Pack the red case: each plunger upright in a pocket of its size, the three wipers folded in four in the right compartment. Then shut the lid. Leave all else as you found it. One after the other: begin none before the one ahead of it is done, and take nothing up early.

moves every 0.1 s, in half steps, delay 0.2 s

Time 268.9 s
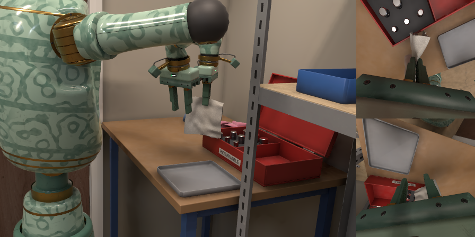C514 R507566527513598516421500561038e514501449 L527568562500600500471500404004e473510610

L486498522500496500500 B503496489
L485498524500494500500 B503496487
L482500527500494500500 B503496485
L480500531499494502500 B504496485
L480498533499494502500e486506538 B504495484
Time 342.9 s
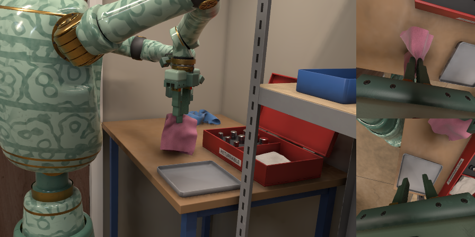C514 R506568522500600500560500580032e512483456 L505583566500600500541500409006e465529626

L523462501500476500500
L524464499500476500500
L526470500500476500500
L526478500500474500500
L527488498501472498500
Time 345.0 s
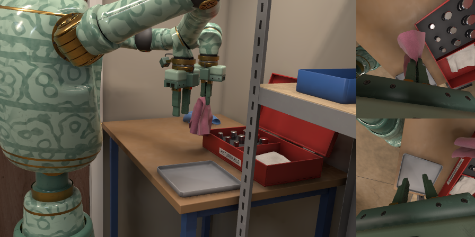C514 R506568522500600500560500580032e512483456 L527568565500600500593500463003e472520611

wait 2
Le501506498
L497498503 B500500499
L496500505 B500499498
L495500507500498500500 B501499497
L494500508 B501499495
L492500514500498500500 B501498493
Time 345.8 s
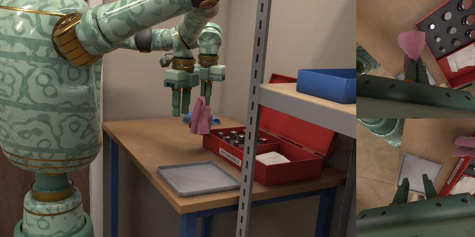C514 R506568522500600500560500580032e511483456 L527568565500600500593500463003e472521611

L489498515500496500500 B502498492
L489498517500496500500 B502498491
L489500521499496502500 B502497490
L485500524499494502500 B503496489
L484498523500494500500 B503496487
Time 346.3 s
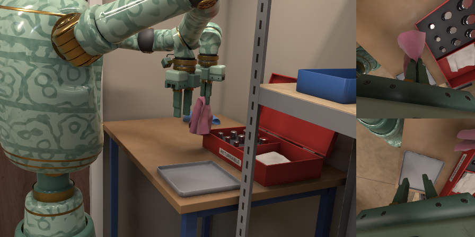C514 R507568518500600500563500578032e511483453 L527568565500600500593500463003e474521614

L484498528500494500500 B503496486
L481498529502494501500 B504496485
L480498533500494500500 B504496483
L482500533500494500500 B504495482
L478500536499492502500 B504494482
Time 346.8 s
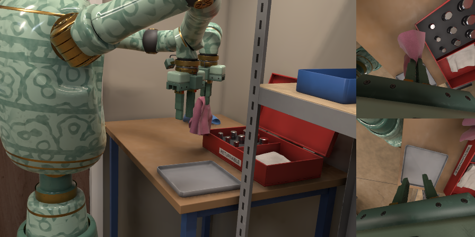C514 R508568512500600500567500575032e509483446 L526568565500600500593500463003e478522617

L476500536501492503500 B504495481
L475500539500492500500 B504495480
L476498542500492500500 B504494479
L475498544500490500500 B505493478
L473498543502490501500 B505493477
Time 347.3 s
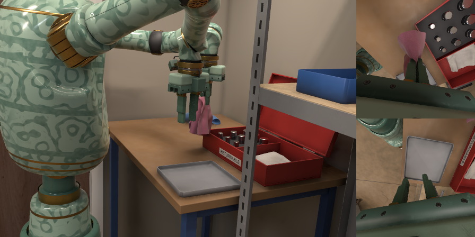C514 R510568503500600500572500570032e506483438 L526568565501600500593499463003e483523621

L473500543501490503500e477510540 B505494477
L472500547499492502500 B505494477
L471500548500492500500 B505493476
L472498547500490500500 B505493476
L472498545502490501500 B506493476
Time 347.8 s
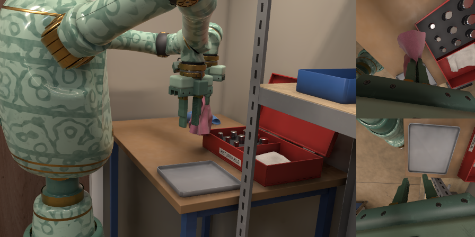C514 R511568492500600500578500563032e501483427 L526568565500600500593500463003e488525625

L472500547501490503500 B506493476
L471500548499490502500 B505493475
L471498548500490500500 B505493475
L469498548500490500500 B505493475
L471498548502490501500 B505493475
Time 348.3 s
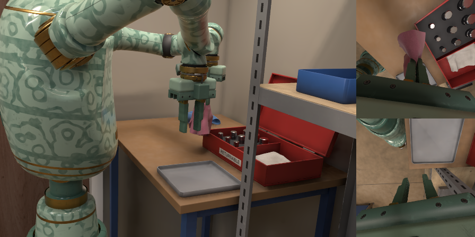C514 R511568480500600500583500556032e495483417 L527568565500600500593500463003e493526627

L471500548502490501500 B506493475
L472500547499490502500 B506493476
L473500547499490502500 B505493476
L474498546500490500500 B505493477
L472498545502490501500 B505494477
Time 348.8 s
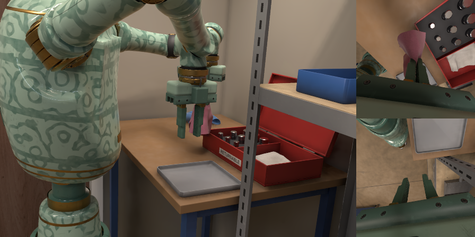C514 R510568468500600500588500548032e489483407 L527568565500600500593500463003e497527629

L473498543502492501500 B505494477
L476500542500492500500 B505494478
L477500540500492500500 B504494480
L477500540500492500500 B504494480
L477498538500492500500 B504494481
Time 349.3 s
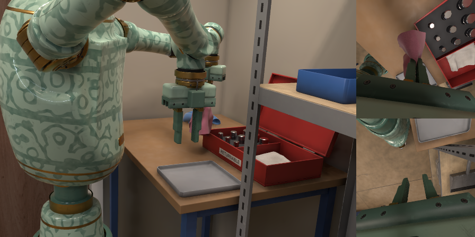C514 R508568457500600500592500540032e481483398 L527568564500600500593500463003e499526629

L479498534501492503500 B504495482
L480498533502494501500 B504496483
L482500532500494500500 B504496484
L483500530500494500500 B503495485
L485498526500494500500 B503496486
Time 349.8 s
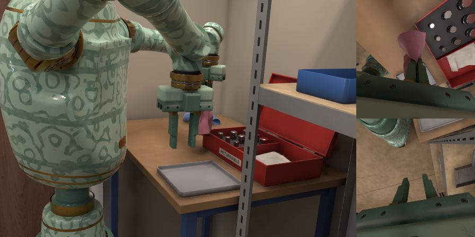C514 R506568449500600500594500534032e475483391 L527568564500600501593500462003e499524630

L484498523500494500500 B503497488
L488500523 B503497489
L489500521500496500500 B502497490
L489498515 B502497491
L490498513500498500500 B502498493
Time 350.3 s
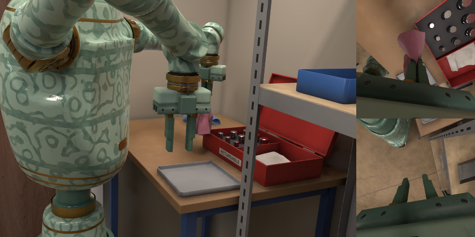C514 R504568443500600500596500529032e470483387 L527568564500600500593500462003e499522630

L495500513500498500500 B501499494
L495500511 B501499495
L495498507500498500500
B500499499
hold
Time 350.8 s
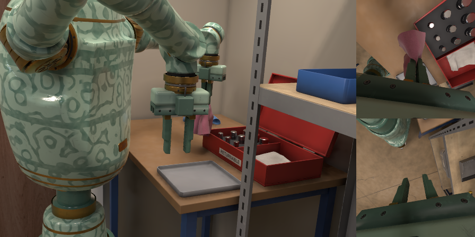C514 R503568440500600500596500527032e467483384 L527568564500600500592500462003e498521630

hold
L499500502
hold
hold
hold
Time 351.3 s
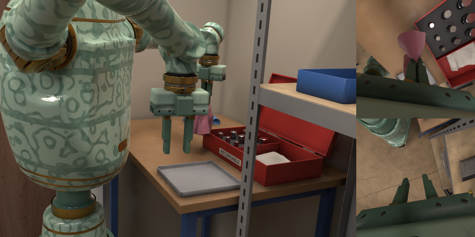C514 R503568440500600500596500527032e467483384 L527568564500600500593500462003e498521629

hold
hold
hold
L504500486500496500500
L509500473500490500500
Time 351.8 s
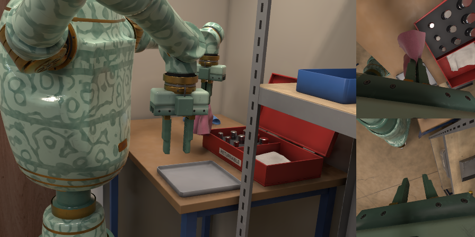C514 R503568440500600500596500527032e467483384 L527568564500600500593500462003e498520630

L515502459500484500500
L518502447500480500500
L519502441500480500500
L521502440500480500500
L520502441500480500500
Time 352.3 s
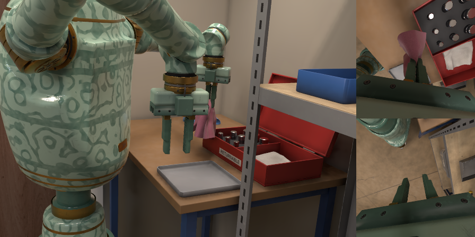C514 R503568440500600500596500527032e467483384 L530568554500600500597500474003e507524623

L519502441499478497500
L519502441499478497500
L520502441500480500500
L520502441500480500500
L520502443498478499500
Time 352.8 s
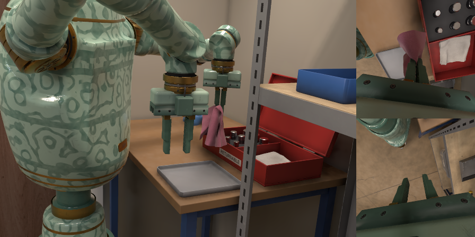C514 R503568440500600500596500527032e467483384 L536569538500600500600500494003e520529608

L520502443499478497500
L519504445499480497500e524502447
L521512450500478500500e521498457
L520520458500474500500
L521524466498472499500
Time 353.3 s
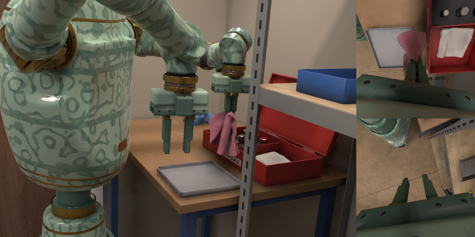C514 R503568440500600500596500527032e467483384 L542570522500600501599500514003e529531592

L520526469498472499500
L517522475499476497500
L512516481501482498500
L506508492
L499502497
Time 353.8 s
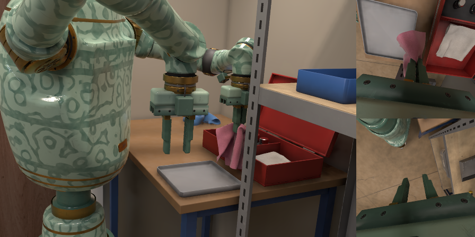C514 R503568440500600500596500527032e467483384 L547576514500600500593500537003e531535583

hold
hold
hold
hold
hold
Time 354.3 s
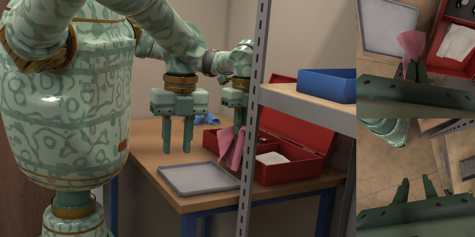C514 R503568440500600500596500527032e467483384 L548577513500600500592500539003e531536582

L506502502
L513506505
L519512510
L525514513498498499500
L527516514
L528516512
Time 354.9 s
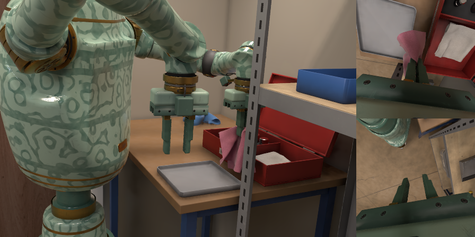C514 R503568440500600500596500527032e467483384 L550579514500600500592500539003e531536582

L528516512
L527516514
L527516514500500500500
L528516512
L528516512
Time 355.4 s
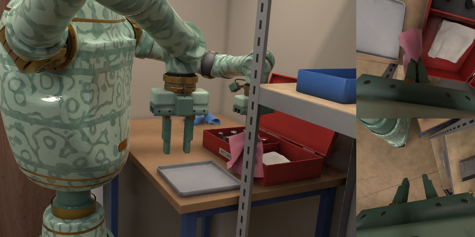C514 R503568440500600500596500527032e467483384 L558583518500600500592500540003e530538584

L526516511
L525516513
L525518513
L528518512
L528518512
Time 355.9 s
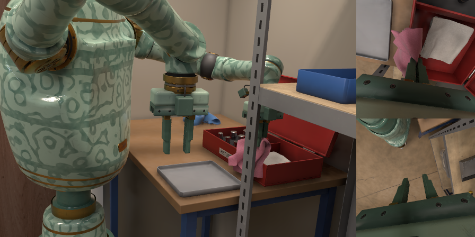C514 R503568440500600500596500527032e467483384 L566588521500600500592501540003e530539583

L527516514e503490497
L527516514e505486498
L529514512e502496494
L528512512
L529512512
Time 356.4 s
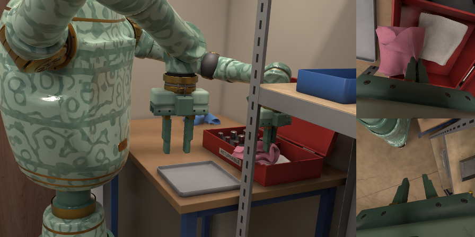C514 R503568440500600500596500527032e467483384 L573593524500600500592501540003e531538582

L529512512
L527512514
L527514514
L525518513
L524520510
